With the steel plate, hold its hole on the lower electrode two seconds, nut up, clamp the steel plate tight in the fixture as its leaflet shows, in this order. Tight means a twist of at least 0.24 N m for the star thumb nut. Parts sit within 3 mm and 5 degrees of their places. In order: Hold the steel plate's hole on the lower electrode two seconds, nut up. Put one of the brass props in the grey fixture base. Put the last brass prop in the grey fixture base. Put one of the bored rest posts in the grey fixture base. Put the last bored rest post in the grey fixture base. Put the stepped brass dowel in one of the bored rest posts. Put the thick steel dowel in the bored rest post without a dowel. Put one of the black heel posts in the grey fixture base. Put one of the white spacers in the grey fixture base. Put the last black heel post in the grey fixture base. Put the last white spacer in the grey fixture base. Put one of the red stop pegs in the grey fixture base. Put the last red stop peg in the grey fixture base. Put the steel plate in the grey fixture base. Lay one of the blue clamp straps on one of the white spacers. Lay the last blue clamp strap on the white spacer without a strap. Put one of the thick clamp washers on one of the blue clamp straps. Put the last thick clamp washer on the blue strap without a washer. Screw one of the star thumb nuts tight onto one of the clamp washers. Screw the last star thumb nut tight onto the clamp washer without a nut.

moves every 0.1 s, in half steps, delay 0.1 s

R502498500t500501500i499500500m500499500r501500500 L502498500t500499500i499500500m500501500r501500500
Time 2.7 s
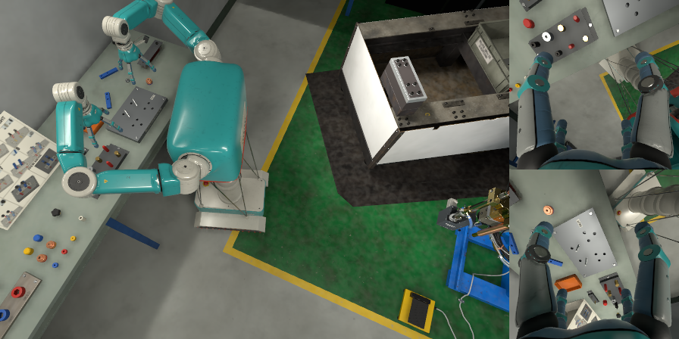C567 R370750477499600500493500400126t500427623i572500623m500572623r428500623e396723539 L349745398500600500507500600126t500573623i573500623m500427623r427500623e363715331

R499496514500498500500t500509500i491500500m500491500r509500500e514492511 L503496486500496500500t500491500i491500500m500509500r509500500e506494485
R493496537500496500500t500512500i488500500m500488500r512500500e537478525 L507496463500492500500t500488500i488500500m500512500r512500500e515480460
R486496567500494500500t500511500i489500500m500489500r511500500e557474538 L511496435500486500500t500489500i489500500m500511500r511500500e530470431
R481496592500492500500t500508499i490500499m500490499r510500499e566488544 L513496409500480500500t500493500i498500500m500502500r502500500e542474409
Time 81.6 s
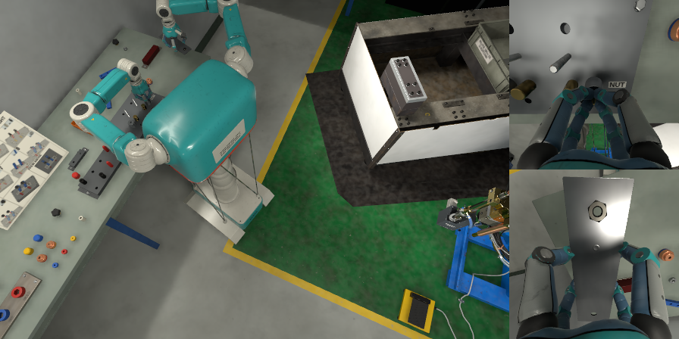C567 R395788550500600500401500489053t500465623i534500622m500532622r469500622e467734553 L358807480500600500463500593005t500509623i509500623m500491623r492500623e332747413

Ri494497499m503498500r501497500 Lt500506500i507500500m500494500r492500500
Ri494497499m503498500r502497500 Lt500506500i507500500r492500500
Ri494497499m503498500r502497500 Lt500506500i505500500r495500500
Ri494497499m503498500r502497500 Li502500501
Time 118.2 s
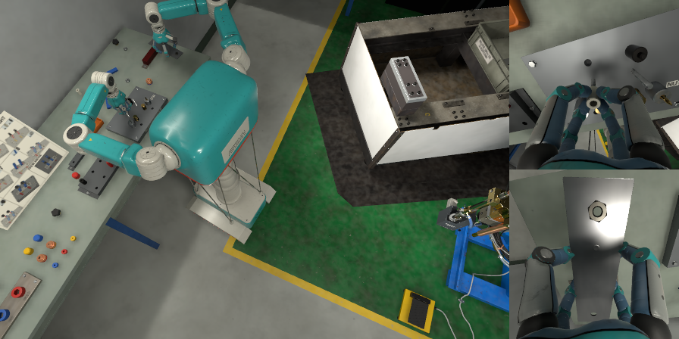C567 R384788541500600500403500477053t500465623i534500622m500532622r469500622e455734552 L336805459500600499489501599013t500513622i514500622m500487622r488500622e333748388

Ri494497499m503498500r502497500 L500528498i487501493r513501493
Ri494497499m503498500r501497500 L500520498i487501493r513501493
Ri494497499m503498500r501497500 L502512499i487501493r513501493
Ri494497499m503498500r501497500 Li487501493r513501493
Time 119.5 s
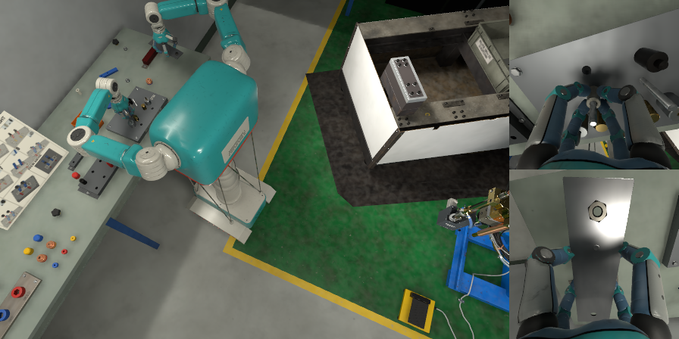C567 R384788541500600500403500477053t500465623i534500622m500532622r469500622e455734552 L336812459500600500489500599017t500515623i516500623m500485622r486500622e334751388

Ri494497499m503498500r502497500 Lt500505500i505500500m500495500r493500500
Ri494497499m503497500r501497500 Lt500504500
Ri494497499m503497499r501497500 Lt500503501m500497501
Ri494497499m503497499r501497500 Lm500498501r497500501
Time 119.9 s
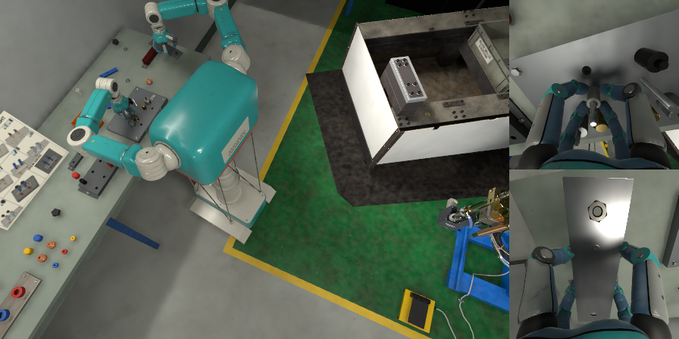C567 R384788541500600500403500477053t500465623i534500622m500532623r469500622e455734552 L336812459500600500489500599027t500520623i521500623m500480623r480500622e334751388

Ri494497499m503498499r501497499
Ri494497499m503498500r502497500 L502496499m500499500
Ri494497499m503498500r502497500 L502494499
Ri494497499m503498500r501497500 L500492498
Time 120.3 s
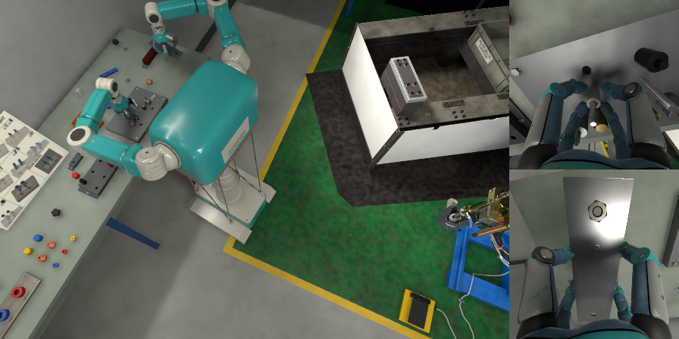C567 R384788541500600500403500477053t500465623i534500622m500532622r469500622e455734552 L336812459500600500489500599029t500521623i521500623m500479623r478500623e334751388

Ri494497499m503498500r502497500 L500492498
Ri494497499m503498499r502497499 L502478499
Ri494497499m503498499r502497499 L500460498t500501500i501500501m500499500r499500500
Ri494497499m503498499r501497499 L494438488500498500500
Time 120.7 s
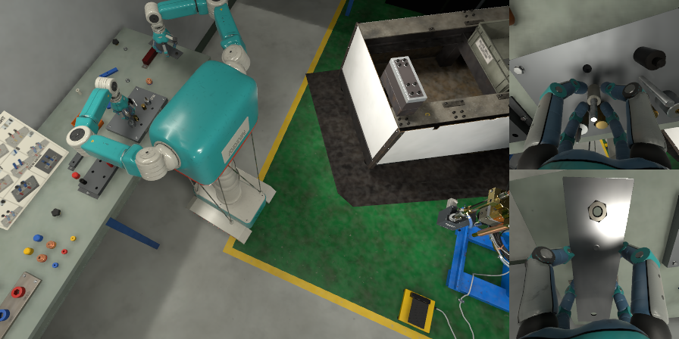C567 R384788541500600500403500477053t500465622i534500622m500532622r469500622e455734552 L336807459500600500489500599030t500521624i521500623m500478623r478500623e333748387

Ri494497499m503498500r501497500 L490420473500494500500i501500500
Ri494497499m503498500r501497500 L480418444500492500500
Ri494497499m503498500r501497500 L469430415500492500500
Ri494497499m503498500r501497500 L459448396500492500500
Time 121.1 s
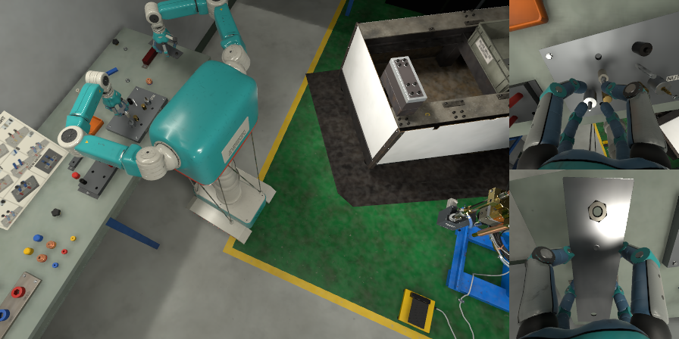C567 R384788542500600500403500477053t500465623i534500622m500532622r469500622e455734552 L333793450500600500485500599031t500522624i522500623m500478623r477500623e329740375

Ri494497499m503498500r501497500 L456464389500492500500
Ri494497499m503498500r501497500 L457478387498492500500
Ri494497499m503498500r502497500 L455486387498492500500
Ri494497499m503498500r502497500 L455492387500492500500
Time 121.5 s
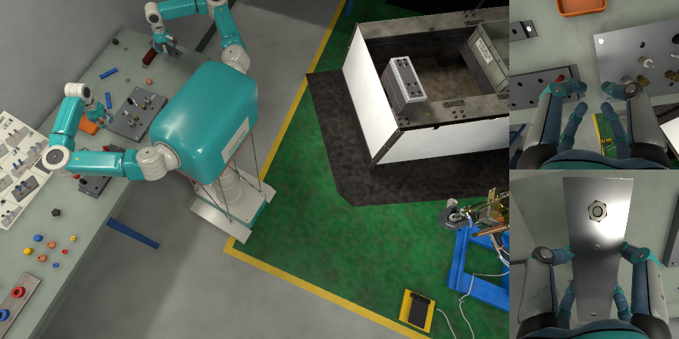C567 R384788541500600500403500477053t500465623i534500622m500532622r469500622e455734552 L321786423500600500478500597031t500522624i522500623m500478623r477500623e328736351

Ri494497499m503498500r502497500 L455496385500492500500
Ri494497499m503497500r501497500 L455500385500492500500
Ri494497499m503497499r501497499 L455504387500492500500
Ri494497499m503497499r501497499 L455512387500492500500
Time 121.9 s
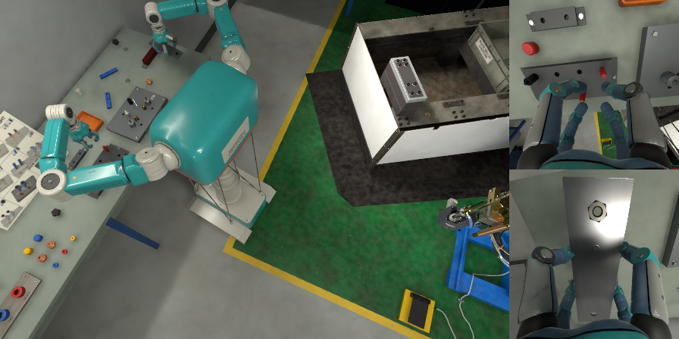C567 R384788541500600500403500477053t500465623i534500622m500532623r469500622e455734552 L311786397500600500472500596031t500522624i522500623m500478623r477500623e333734329

Ri494497499m503498499r502497500 L455518387498492500500
Ri494497499m503498500r501497500 L459528396500492500500
Ri494497499m503498500r501497500 L466540410500492500500
Ri494497499m503498500r502497500 L476548437500494500500
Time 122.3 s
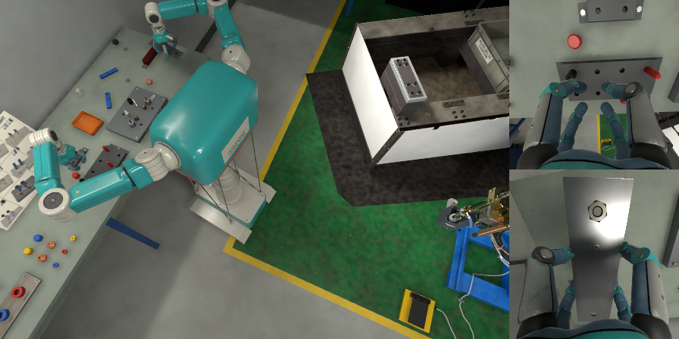C567 R384788541500600500403500477053t500465622i534500622m500532622r469500622e455735552 L303792377500600500467500594031t500522624i522500623m500478623r477500623e341733314

Ri494497499m503498500r502497500 L487548466500496500500e507508489
Ri494497499m503498500r502497500 L495530485e503504495
Ri494497499m503498500r501497500 L499506496500498502500e500500500
Ri494497499m503497499r501497500
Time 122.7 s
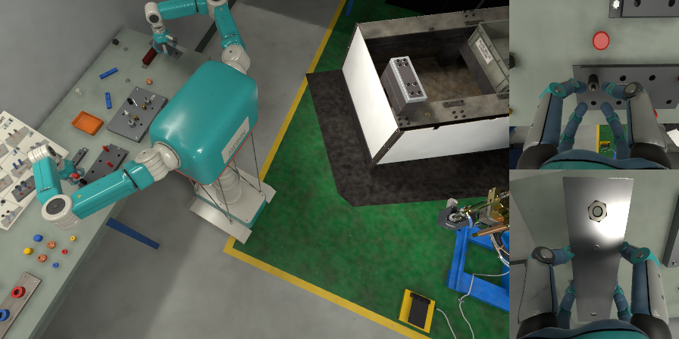C567 R384788541500600500403500477054t500465622i534500622m500532623r469500622e455734552 L300800370500600500464500593031t500522624i522500623m500478623r477500623e342734313

Ri494497499m503497499r501497499
Ri494497499m503497499r501497499
Ri494497499m503498500r502497500
Ri494497499m503498500r501497500
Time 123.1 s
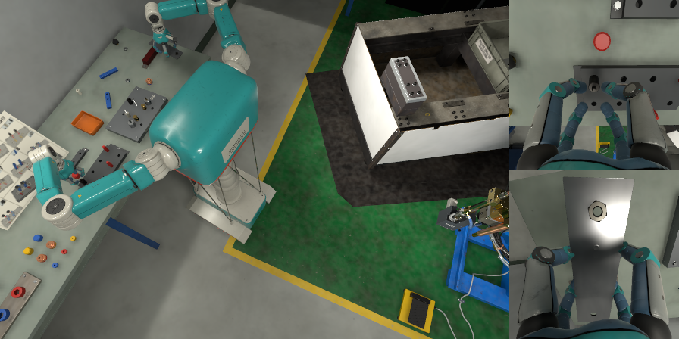C567 R384788541500600500403500477053t500465623i534500622m500531622r469500622e455734552 L300800370500600500464500593031t500522624i522500623m500478623r477500623e342734313

Ri494497499m503498500r502497500 L504496501
Ri494497499m503498500r502497500
Ri494497499m503498500r502497500
Ri494497499m503498499r501497500
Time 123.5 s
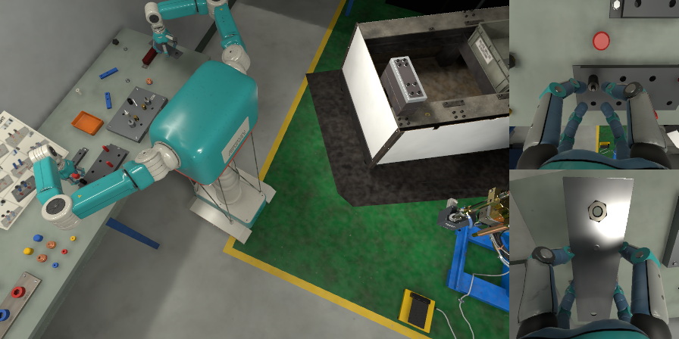C567 R384788541500600500403500477053t500465622i534500622m500532623r469500622e455734552 L300800370500600500464500593031t500522624i522500623m500478623r477500623e342734313

Ri494497499m503497499r501497499
Ri494497499m503497499r501497499 L503506497t500499500i499500500m500501500r502500500
Ri494497499m503498500r502497500 L505526495
Ri494497499m503498500r501497500 L505540495
